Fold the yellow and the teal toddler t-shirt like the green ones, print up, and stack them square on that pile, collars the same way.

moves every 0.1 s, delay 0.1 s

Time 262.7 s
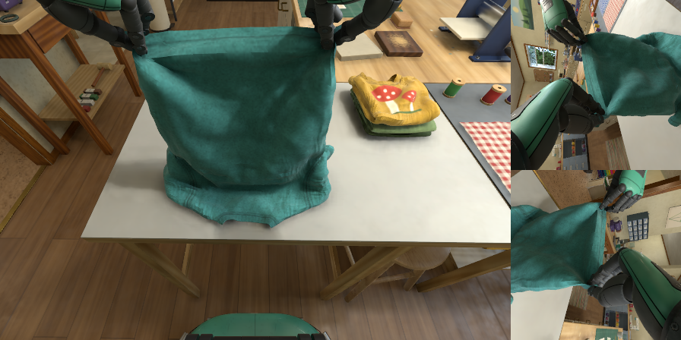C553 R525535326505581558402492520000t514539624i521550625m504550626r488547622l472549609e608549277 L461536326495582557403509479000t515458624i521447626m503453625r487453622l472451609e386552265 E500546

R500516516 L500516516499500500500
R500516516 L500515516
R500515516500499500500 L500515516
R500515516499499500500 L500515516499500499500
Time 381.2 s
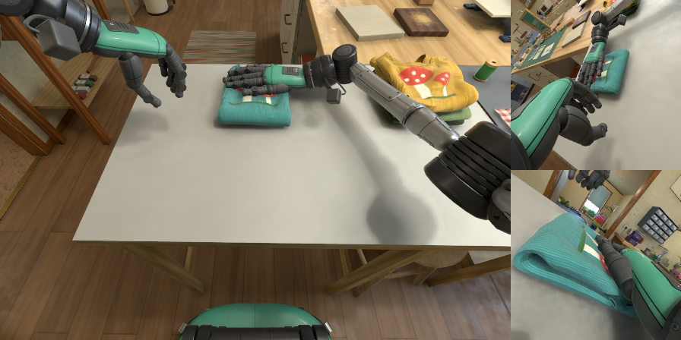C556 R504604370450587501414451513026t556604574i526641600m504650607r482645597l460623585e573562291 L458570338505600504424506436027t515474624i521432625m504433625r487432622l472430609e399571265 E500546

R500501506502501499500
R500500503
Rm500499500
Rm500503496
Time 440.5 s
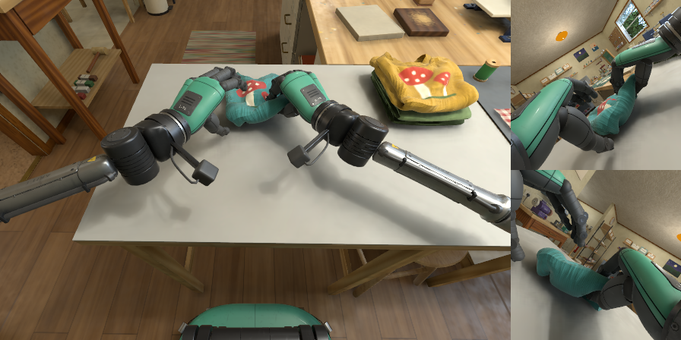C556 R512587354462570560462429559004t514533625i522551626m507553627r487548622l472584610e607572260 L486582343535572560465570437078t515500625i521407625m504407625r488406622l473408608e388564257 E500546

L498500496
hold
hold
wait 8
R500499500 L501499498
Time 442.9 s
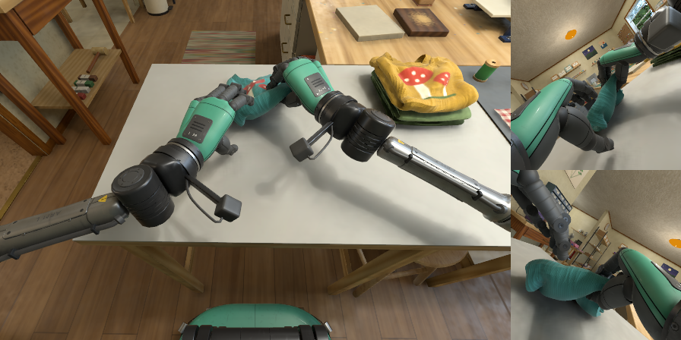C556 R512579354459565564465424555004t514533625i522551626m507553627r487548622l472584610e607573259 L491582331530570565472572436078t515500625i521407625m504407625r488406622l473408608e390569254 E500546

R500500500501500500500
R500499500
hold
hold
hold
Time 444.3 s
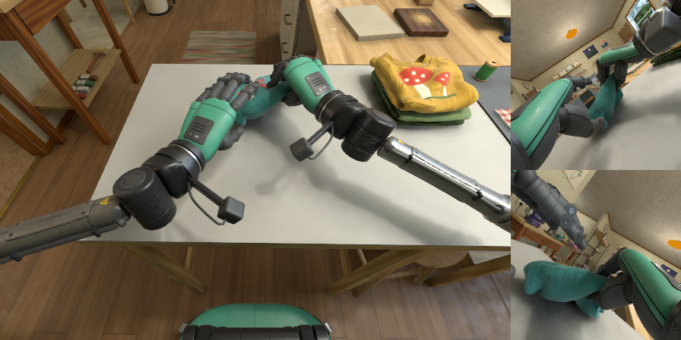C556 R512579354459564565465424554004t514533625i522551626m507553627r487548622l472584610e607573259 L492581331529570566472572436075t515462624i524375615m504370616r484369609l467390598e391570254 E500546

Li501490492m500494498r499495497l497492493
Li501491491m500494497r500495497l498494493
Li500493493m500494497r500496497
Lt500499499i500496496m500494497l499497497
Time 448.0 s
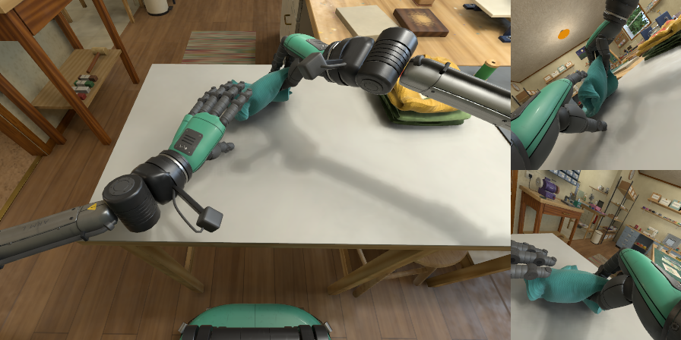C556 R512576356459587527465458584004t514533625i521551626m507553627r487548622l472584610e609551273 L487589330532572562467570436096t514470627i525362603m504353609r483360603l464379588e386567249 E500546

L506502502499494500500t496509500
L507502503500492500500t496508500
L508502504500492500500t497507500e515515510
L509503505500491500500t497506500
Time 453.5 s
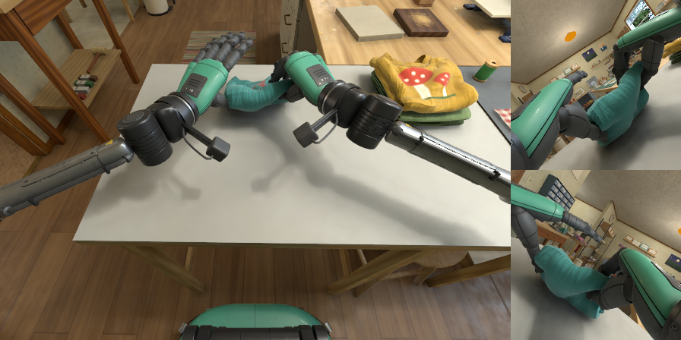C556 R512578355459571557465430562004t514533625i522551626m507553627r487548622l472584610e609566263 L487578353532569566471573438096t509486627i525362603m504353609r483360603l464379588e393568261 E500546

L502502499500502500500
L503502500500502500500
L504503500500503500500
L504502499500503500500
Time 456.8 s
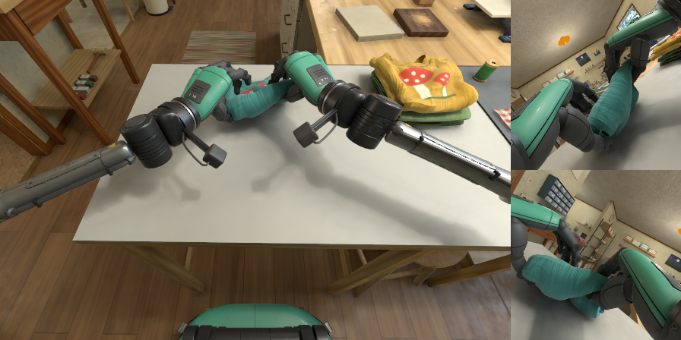C556 R512578355459571557465430562004t514533625i522551626m507553627r487548622l472584610e609566263 L490582352537569563466573440048t515494624i521419625m504445626r487424622l472429609e393568261 E500546

L499502500t500494500i500505500m500506500r500505500l501505500
L499502500t500493500i500505500m500506500r500505500l500505500
Lt500493500i500505500m500505500r500505500l500504500
L500501499t500493500i500505500r500505500l500504500
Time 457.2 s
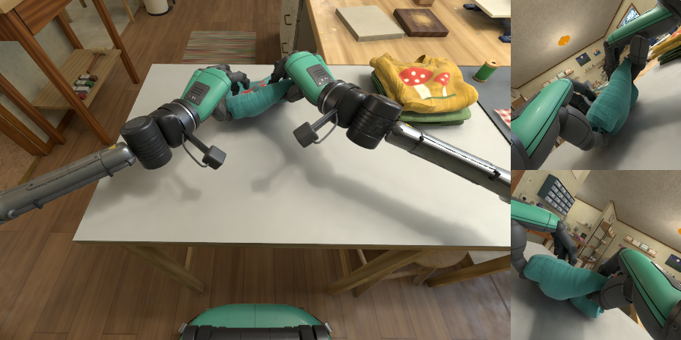C556 R512578355459571557465430562004t514533625i522551626m507553627r487548622l472584610e609566263 L489583352536569563466573440034t515487624i521425625m504452626r488430622l472436609e393569260 E500546

L500501499t500493500i500505500r500505500l500504500
L499502499t500493500i500505500r500505500l500504500
Lt500493500i500505500r500505500l500504500
L499502500t500493500i500505500r500505500l500504500
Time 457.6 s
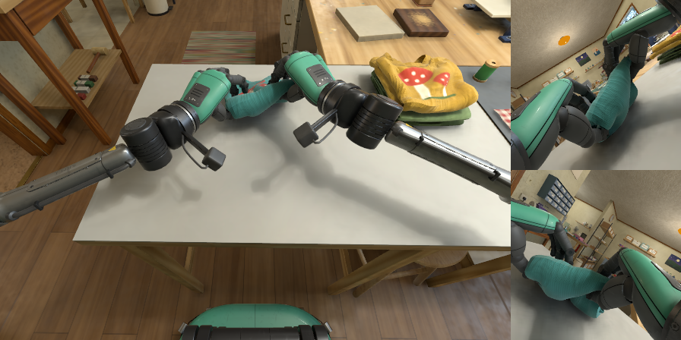C556 R512578355459571557465430562004t514533625i522551626m507553627r487548622l472584610e609566263 L489584352536569563466573440022t515479625i521431625m504454626r488436622l472441609e393569260 E500546

Lt500493500i500505500r500505500l500504500
L500502499t500493500i500506500r500505500l500504500
Lt500492500i500506500r500505500l500505500
L500500499t499493500i500506500r500505500l500505500
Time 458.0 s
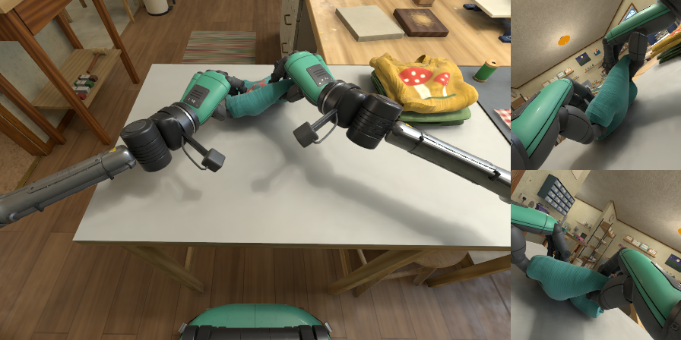C556 R512578355459571557465430562004t514533625i522551626m507553627r487548622l472584610e609566263 L489584352536569563466573440012t516472625i521438626m504453626r487442622l472445609e393569259 E500546

Lt499492499i500506500r500505500l501505500
Lt499491499i500506500r500505500
Lt500491499i500506500r500505500
Lt500496499i500507499r500505500
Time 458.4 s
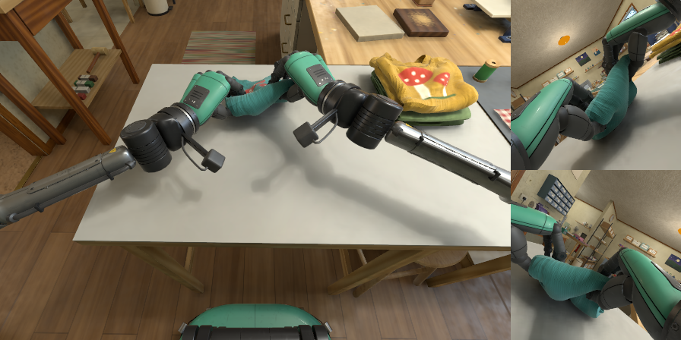C556 R512578355459571557465430562004t514533625i522551626m507553627r487548622l472584610e609566263 L489584352536569563466573440006t515468625i521443626m503451627r487448622l473451609e393569259 E500546

Li500508499r500504500
Li500508498m501503498
Lt501486497m501505497
Lt503469489i498513494m501509495
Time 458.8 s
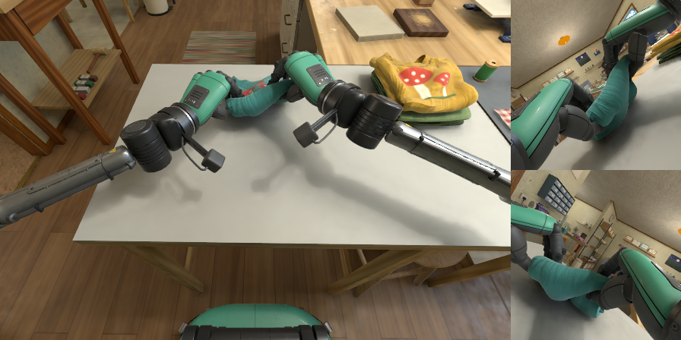C556 R512578355459571557465430562004t514533625i522551626m507553627r487548622l472584610e609566263 L489584352536569563466573440005t515470625i522448626m504451627r487453622l473451609e393569259 E500546

Lt506456478i497520489m502513492
Lt507453474i497524487m502514491
hold
hold
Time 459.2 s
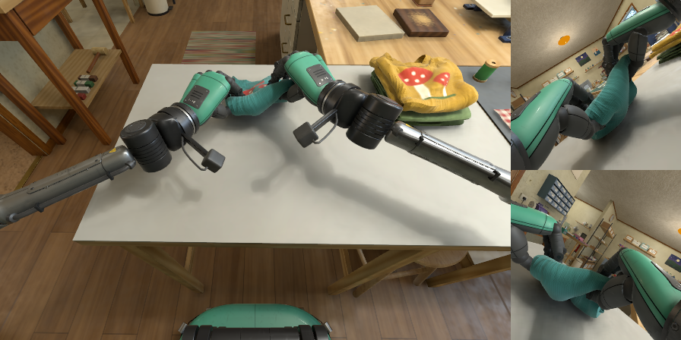C556 R512579355459571557465430562004t514533625i522551626m507553627r487548622l472584610e609566263 L489584352536569563466573440002t515465625i522447626m503450627r487453622l473451609e393569259 E500546

hold
Lm502516491
hold
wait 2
R500500500501500500500 L499499500
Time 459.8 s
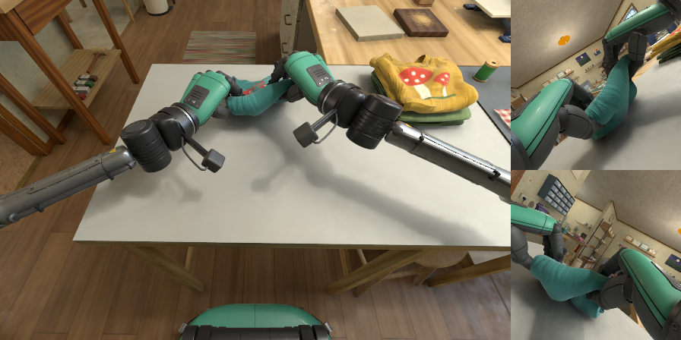C556 R512578355459571557465430562004t514533625i522551626m507553627r487548622l472584610e609566263 L489584352536569563466573440002t515465625i522447626m503450627r487453622l473451609e393569259 E500546

L498498501
R500499499501500500500 L497496501501500499500
R500499499502500500500 L496496501
R500499499502500500500 L495496501
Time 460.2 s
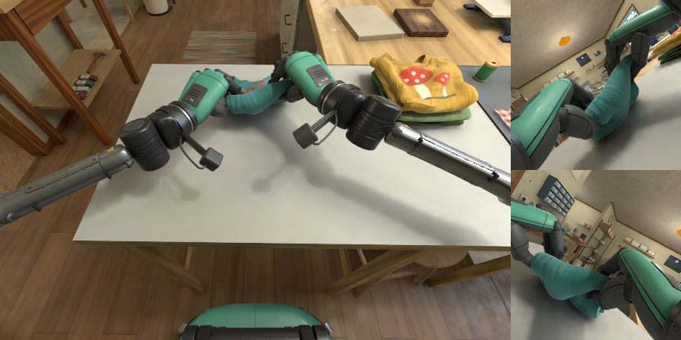C556 R512578355459570558465429561004t514533625i522551626m507553627r487548622l472584610e609566263 L488583352537568563466573441002t515465625i522447626m503450627r487453622l473451609e393569259 E500546

R500499499502500500500 L494495501501501500500e495493500
R500499500502500500500 L494494501
R500499500503500500500 L495495501501501499500
R501498500503500500500 L495495502501501499500
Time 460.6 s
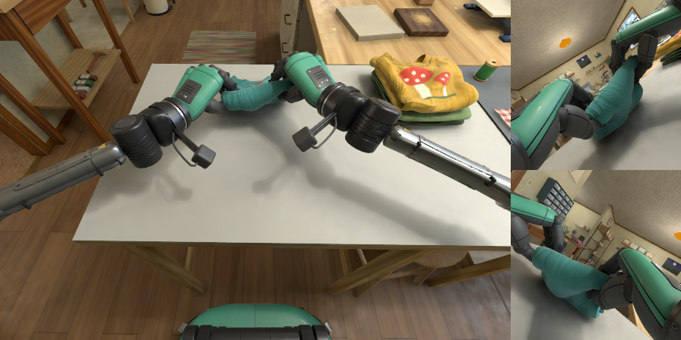C556 R512578355459569560465427559004t514533625i522551626m507553627r487548622l472584610e609567262 L486581353538567564466574442002t515465625i522447626m503450627r487453622l473451609e391567258 E500546

R501499499503500500500 L494495502
R501499499 L494494502501500500500
R501499499502500500500 L494495501501500499500
R501499500502500500500 L494496501501501499500
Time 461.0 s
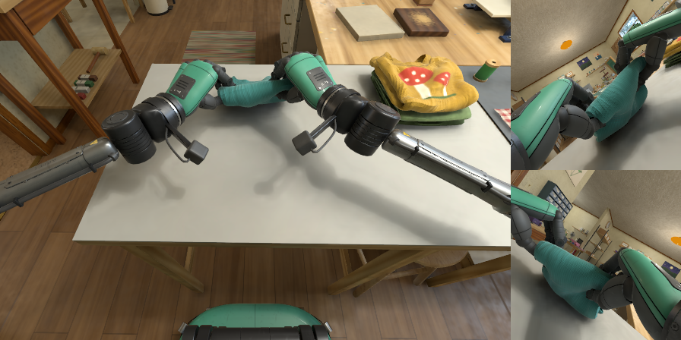C556 R512578355459567563465425557004t514533625i522552626m507553627r487548622l472584610e609569261 L484579354539566564466575444001t516464625i522446626m503450627r487453622l473451609e390566258 E500546

R501499500502500500500 L494496501
R501499500502500500500 L495496501501500500500
L496497501
hold
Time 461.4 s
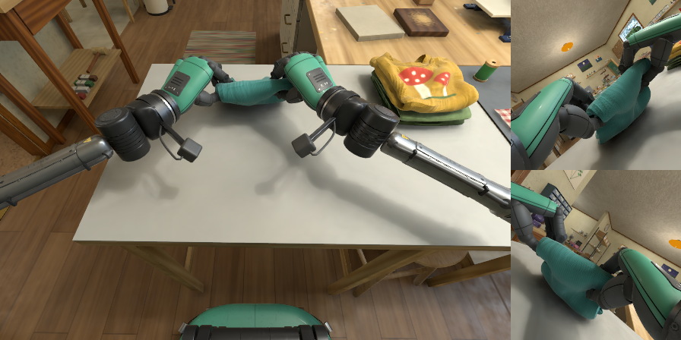C556 R512578354459565564465424555004t515534625i522552626m507553627r487548622l472584610e608570260 L483577354541564565466576445000t516463624i522445627m503450627r487453622l473451609e389565257 E500546

hold
hold
hold
hold
L498500500
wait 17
R502495501 L498496501
R502491502 L499492501
R502485503 L499486502499500501500
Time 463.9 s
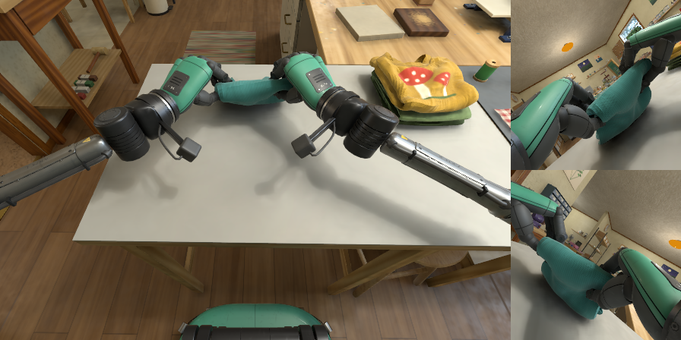C556 R512577354459565564465424555004t515534625i522552626m507553627r487548622l472584610e608570260 L482577354541564565466577445000t517463624i522445627m503450627r487453622l473451609e389565257 E500546

R501482503499500499500 L500482503
R500478504 L501478505499500501500
R500476505499500499500 L502477505499500501500
R502475506499500499500 L502475506499500502500
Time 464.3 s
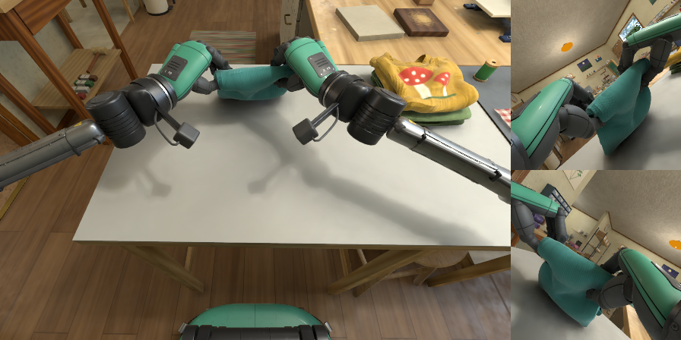C556 R512570356459565564465424555004t515534625i522552626m507553628r487548622l472584610e609566264 L483570355540565564466576444000t516463624i522445627m503450627r487453622l473451609e388560260 E500546

R504475507499500499500e505477511 L503475507
R505474508499500499500 L504476508498500501500
R507475509498500499500 L505477509498500501500
R508476508498500499500 L506476508
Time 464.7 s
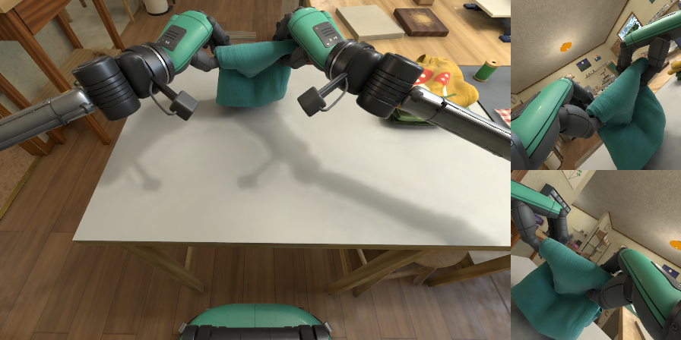C556 R512560359460567563464425556004t515534625i522552626m507553628r487548622l472584610e610558268 L484561358540567563465574443000t516463624i522445627m503450627r487453622l473451609e388554265 E500546

R510476507499500499500 L507477507499500502500
R511477506499500498500 L509477506498500502500
R512478507498500498500 L511478506e507482515
R513479507 L511480506498499501500e508484515
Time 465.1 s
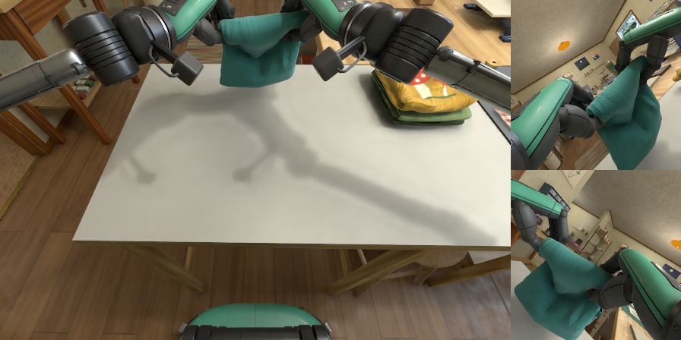C556 R516551362461569561463427558004t515534625i522552626m507553627r487548622l472584610e612550270 L487551361539569561464573442000t517463624i522445627m503450627r487453622l473451609e390548271 E500546

R512482506498500499500 L510482505
R511486504 L509486504499500502500
R509489503 L506490503
L503495502
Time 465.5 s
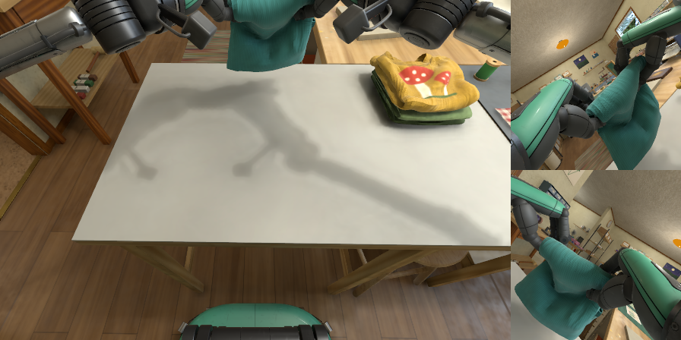C556 R520544364462571560462429559004t515534625i522552626m507553627r487548622l472584610e614543270 L492544363538570560463571440000t517463624i522445627m503451627r487453622l473451609e393542276 E500546

L501498500
R501499500
hold
hold
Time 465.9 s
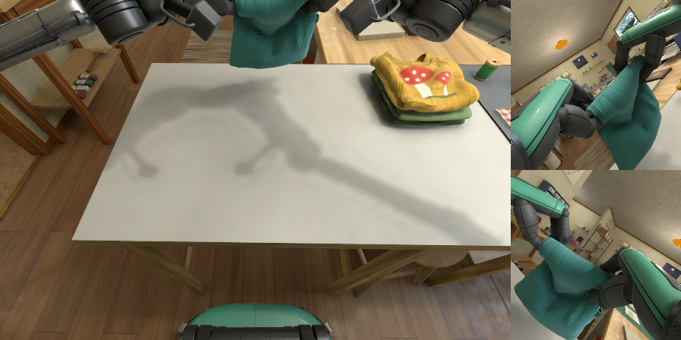C556 R521543364462571560462429559004t515534625i522552626m507553627r487548622l472584610e614542270 L493543364538571560463571440000t517463624i522445627m503451627r487453622l473451609e394542277 E500546

hold
hold
L499499500
R501493499e498503499 L499493499e504508499
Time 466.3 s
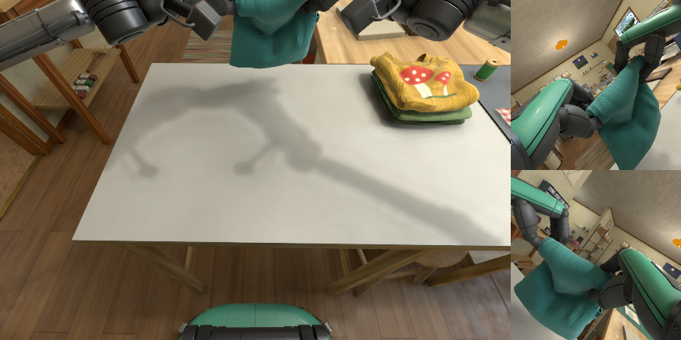C556 R521542364462571560462429559004t515534625i522552626m507553627r487548622l472584610e614542270 L493542364538570560463571440000t517463624i522445627m503451627r487453622l473451609e394542277 E500546

R501484498e494505497 L500483499e509513497
R501475498e490503497 L500475499501500500500e514511495
R502473499e488500496 L500472499e516507494
R502477500e488499496 L499476499e516505494
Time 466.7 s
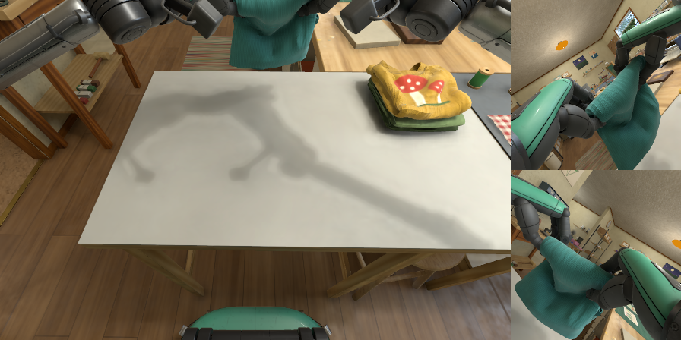C555 R521542366462571560462429559004t515534625i522552626m507553627r487548622l472584610e612549271 L493542366538570560463571440000t517463624i522445627m503451627r487453622l473451609e397550278 E500546

R501484501500501500500e488499496 L499483501e516505493
R501494502e488507497 L499493502499499500500e515511494
R501500502e492509498 L500500502e511512497
Re496507500
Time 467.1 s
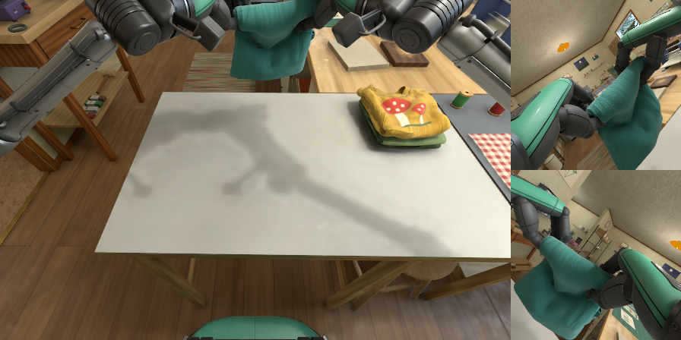C552 R521545370462571560462429560004t515534625i522552626m507553627r487548622l472584610e607559274 L493544370537571560463571440000t517463624i522445627m503451627r487453622l473451609e404562280 E500546

hold
hold
hold
hold
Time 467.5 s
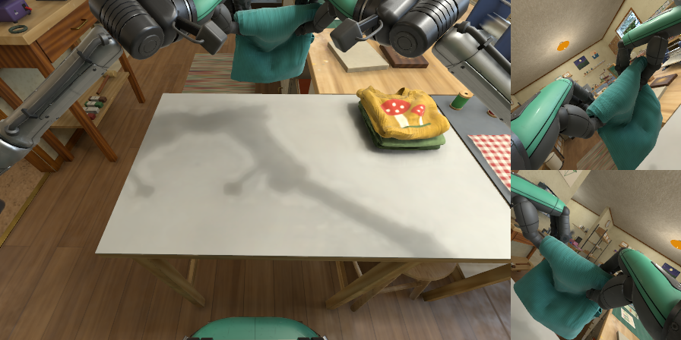C553 R521546371462571560462429560004t515534625i522552626m507553627r487548622l472584610e606561274 L493546370537571560463570439000t517463624i522445627m503451627r487453622l473451609e405565280 E500546

hold
hold
hold
hold
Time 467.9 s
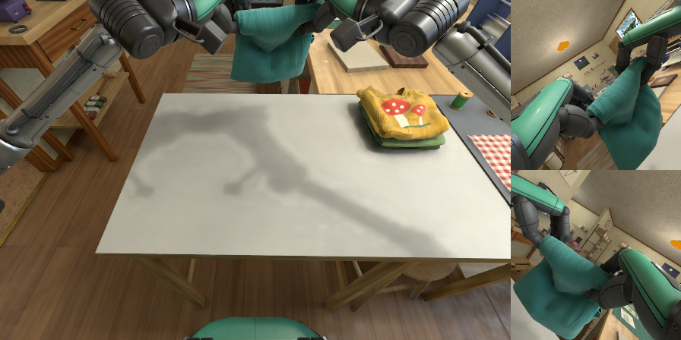C552 R521546371462571560462429560004t515534625i522552626m507553627r487548622l472584610e606561274 L493546370537571560463570439000t517463624i522445627m503451627r487453622l473451609e405565280 E500546

hold
hold
hold
hold
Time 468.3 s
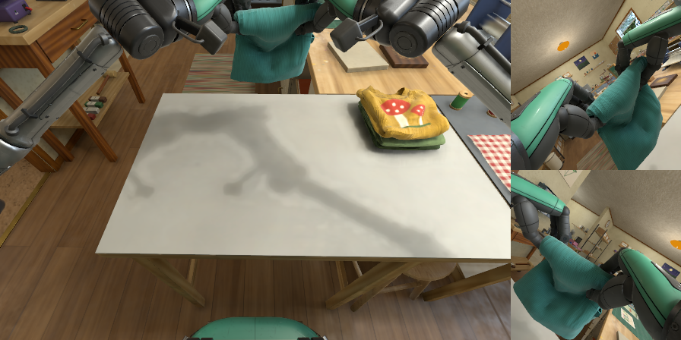C552 R521546371462571560462429560004t515534625i522552626m507553627r487548622l472584610e606561274 L493546370537571560463570439000t517463624i522445627m503451627r487453622l473451609e405565280 E500546

hold
hold
hold
hold
